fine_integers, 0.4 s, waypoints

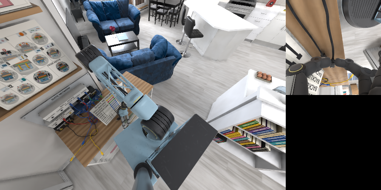R 427 111 863, -3 41 -91, -100 5 6, 7, tips 0 -18 158, 30 121 160, 0 13 160, -30 120 161. Base. Camera -7 158 1898, 41 -35 -84, -65 -76 0
42746,11147,86257,-19420,20647,4783,718,0,-1763,15845,3034,12084,15963,0,1285,16044,-3034,11990,16076,0,0,0

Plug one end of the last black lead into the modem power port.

42594,11426,86344,-19323,20724,4764,0,0,-866,15323,3034,12403,15743,0,-118,15227,-3034,12590,15576,1,0,2
